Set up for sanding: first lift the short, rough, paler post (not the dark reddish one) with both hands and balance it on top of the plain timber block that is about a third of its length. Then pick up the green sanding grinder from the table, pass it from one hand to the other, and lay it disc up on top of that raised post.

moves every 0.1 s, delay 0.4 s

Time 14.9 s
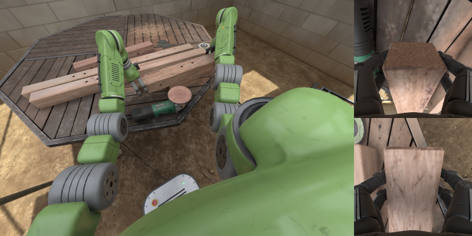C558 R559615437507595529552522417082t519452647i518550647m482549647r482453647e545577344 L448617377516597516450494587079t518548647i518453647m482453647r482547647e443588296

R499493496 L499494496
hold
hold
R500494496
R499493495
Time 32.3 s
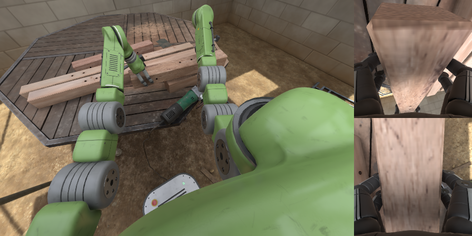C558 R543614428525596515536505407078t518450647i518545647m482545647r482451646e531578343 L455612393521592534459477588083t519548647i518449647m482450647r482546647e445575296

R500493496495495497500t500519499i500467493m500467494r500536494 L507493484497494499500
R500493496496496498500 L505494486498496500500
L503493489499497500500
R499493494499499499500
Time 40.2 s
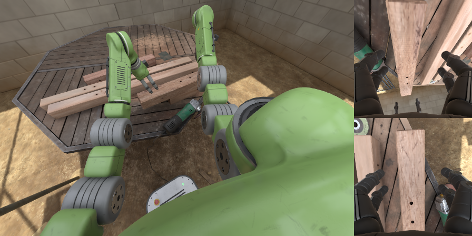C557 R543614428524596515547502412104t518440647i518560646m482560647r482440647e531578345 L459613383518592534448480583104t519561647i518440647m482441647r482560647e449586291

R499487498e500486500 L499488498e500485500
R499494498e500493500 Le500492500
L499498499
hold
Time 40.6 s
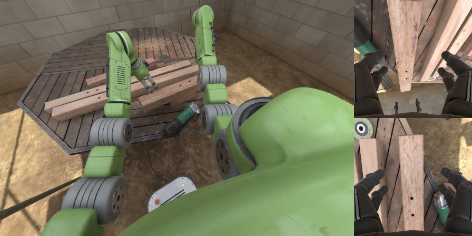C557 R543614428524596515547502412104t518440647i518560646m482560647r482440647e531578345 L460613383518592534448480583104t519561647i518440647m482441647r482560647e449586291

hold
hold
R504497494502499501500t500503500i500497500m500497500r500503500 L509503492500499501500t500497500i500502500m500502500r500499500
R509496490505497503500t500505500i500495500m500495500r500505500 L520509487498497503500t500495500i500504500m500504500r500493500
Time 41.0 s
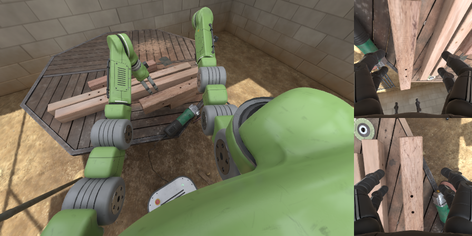C557 R543616428524596515547502412104t518440647i518560646m482560647r482440647e531579345 L459615383518592534448480583104t519561647i518440647m482441647r482560647e449587291

R518494483508493505500i500495500r500505500 L531515483497495505500i500504500m500504500r500497500
R525492478511491507500t500503500i500495500m500495500r500505500 L536516481497494505500t500497500i500504500m500504500r500497500
R527492474512490508500t500502500m500496500r500504500 L535517480497494505500t500498500i500504500m500504500r500497500
R527492474513490508500t500502500 L532515481497495505500t500498500i500504500
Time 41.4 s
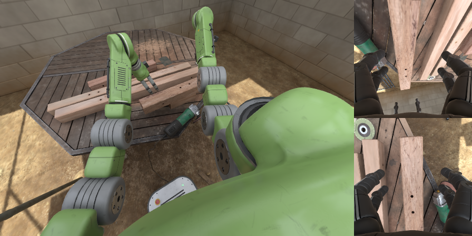C557 R543616428524596516548503412103t518440647i518559646m482560647r482440647e532580344 L461615382517593534448480583103t519560647i518441647m482441647r482560647e450588290

R526492475513490507500t500503500 L530515482496496505500t500497500r500497500
R527492476513490507500i500494500m500494500r500506500 L529516483497496505500t500499500i500503500m500504500r500498500
R527492476513490507500t500501500i500499500m500499500r500501500 L530515483497495505500t500493500i500512500m500512500r500489500
R527493476513490507500 L532517482497494505500t500501500i500501500m500501500r500499500
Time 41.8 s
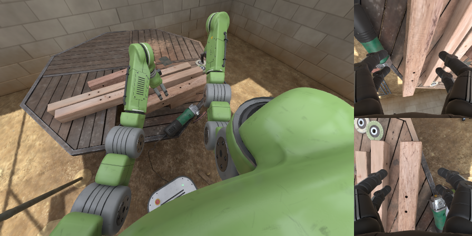C557 R552613421512594532557520420092t518445647i518553646m482554647r482446647e539593333 L474622376508595531443479579094t519555647i518445647m482446647r482556647e458593286

R526493476513490506500 L536518480497494505500t500501500i500497500m500497500
R523494479512492505500 L540520478497494506500t500502500m500494500
R514495486508495504500m500501500r500499500 L542520478497494507500
R506497494 L541521478496493506500
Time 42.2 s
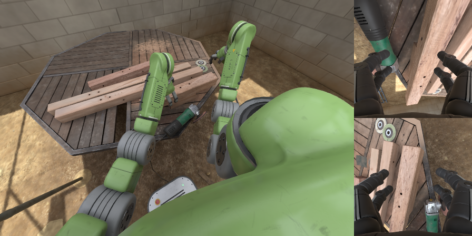C557 R563610411497586550564540435086t518448647i518550646m482550647r482450646e549604322 L486629369499596527439478576084t519552647i518451647m482451647r482551647e467596283

R501499498 L535521481497494505500
L527521485498495504500
L515519491499497503500
L504516496
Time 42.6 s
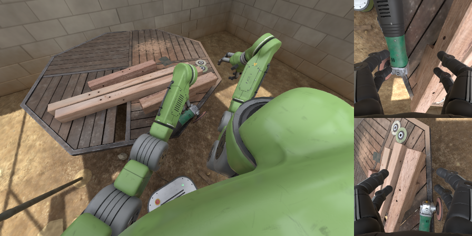C557 R571608404485576563567555450088t518447647i518551646m482551647r482449647e556612313 L502637361488597522434476571088t519552647i518449647m482449647r482552647e478598280

L499509499
hold
hold
hold
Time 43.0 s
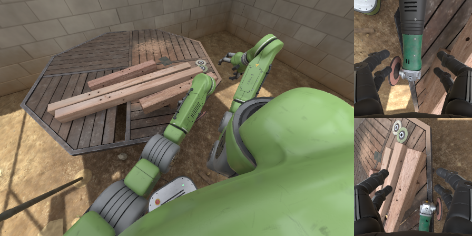C557 R571608404484576563567555450088t518447647i518551646m482552647r482448647e556612313 L513646355480597517431474567088t519552647i518449647m482448647r482552647e486597279

L497507500
L494516501500501499500
L491525503
L489531504501500498500
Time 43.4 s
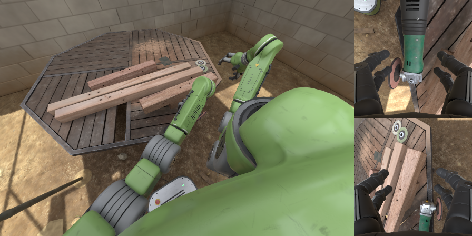C557 R571608404484576563567555450088t518447647i518551646m482552647r482448647e556612313 L514649355480597517431474567088t519552647i518449647m482448647r482552647e486598279

L490535505
L491535505
L494528505
L495523503
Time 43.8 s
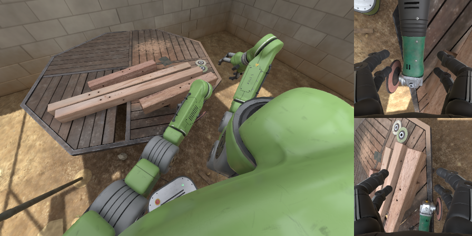C557 R571608404484576563567555450088t518447647i518551646m482552647r482448647e556612313 L512655356481597517431475568088t519552647i518449647m482448647r482552647e484601279

L496518502
L496514501
L497510501
L498507500
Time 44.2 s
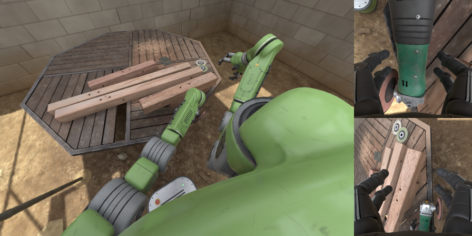C557 R571608404484576563567555450088t518447647i518551646m482552647r482448647e556612313 L508669359482597517430475567088t519552647i518448647m482448647r482552647e482605280

hold
L499500499
hold
hold
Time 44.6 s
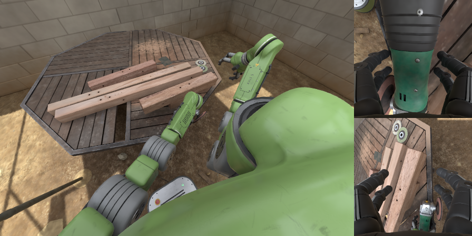C557 R571608404484576563567555450088t518447647i518551646m482552647r482448647e556612313 L507676360482597517430475567088t519552647i518448647m482448647r482552647e482605281

Lt500494500i500502500m500502500r500499500
Lt500488500i500508500m500508500r500493500
Lt500487500i500511500m500511500r500489500
Lt500492500i500512500m500512500r500489500
Li500512500m500512500r500489500
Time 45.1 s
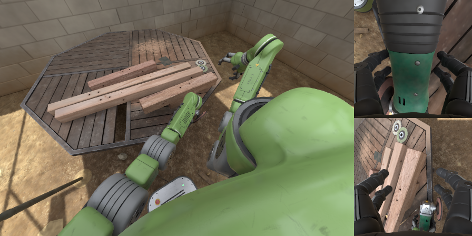C557 R571608404484576563567555450088t518447647i518551646m482552647r482448647e556612313 L507677361482597518430475567088t519552647i518448647m482448647r482552647e482604282

Lt500497500i500512500m500512500r500488500
Lt500492500i500506500m500510500r500488500
L499499498t500496500i500501500m500501500r500499500
Lt500494498i500512497m500511497r500489497
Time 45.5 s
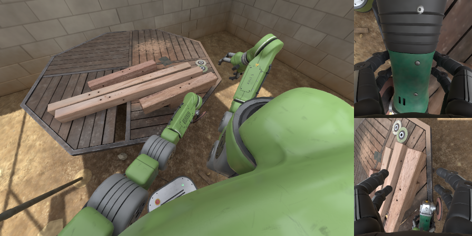C557 R571608404484576563567555450088t518447647i518551646m482552647r482448647e556612313 L507677361482597518430475567064t519539647i518459647m482458647r482542647e482604282

Lt500485496i500527493m500526493r500475493
Lt500476493i500538487m500538487r500463487
hold
L499497498
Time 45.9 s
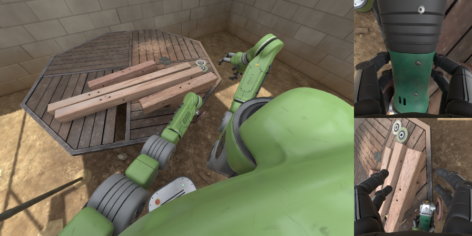C557 R571608404484576563567555450088t518447647i518551646m482552647r482448647e556612313 L507677361482597518430475567056t519536647i518464647m482464647r482536648e482604282

L499495498i500535488m500535488
L499492498
L499486498
L500480499
L501472500
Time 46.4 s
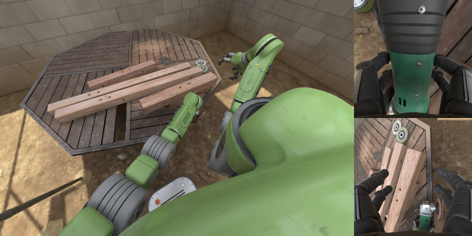C557 R571608404484576563567555450088t518447647i518551646m482552647r482448647e556612313 L507677360482597517430475567052t519534646i518466646m482467646r482534647e482605281

L502465500
L501456498
L501454498
L501456499
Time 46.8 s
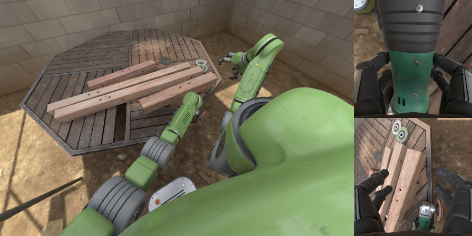C558 R571608403484576563567555450088t518447647i518551646m482552647r482448647e556611312 L506675360482597517430475567052t519534646i518465647m482466647r482534647e482606280

L500460498
L500463498
L500468498
L500475498
